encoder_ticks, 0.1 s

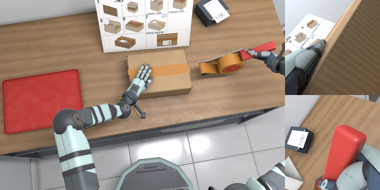R joints 112 66 48 71 23 -24 28, 621 -434 206, 52 79 -33, 43 -58 -69, 14, tips 11 22 103, 15 47 104, 3 50 105, -11 44 102. L joints 98 14 29 96 -21 39 -62, 569 18 56, 38 -22 -90, -76 47 -44, 24, tips 42 -88 62, 23 -121 81, 4 -129 85, -15 -122 82. Torso joints 781. Base. Camera 213 64 1222, 25 -3 -97, -11 -99 1
3323,2797,2596,2855,2311,1779,2367,14,11,22,103,15,47,104,3,50,105,-11,44,102,3159,2213,2380,3135,1815,2494,1343,24,42,-88,62,23,-121,81,4,-129,85,-15,-122,82,781,0,0,2048

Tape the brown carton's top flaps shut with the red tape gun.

3190,2798,2648,2814,2188,1732,2477,0,12,47,94,17,31,98,4,37,98,-10,41,101,3155,2209,2384,3125,1850,2474,1362,9,42,-88,62,22,-114,88,4,-122,92,-15,-120,85,781,0,0,2048
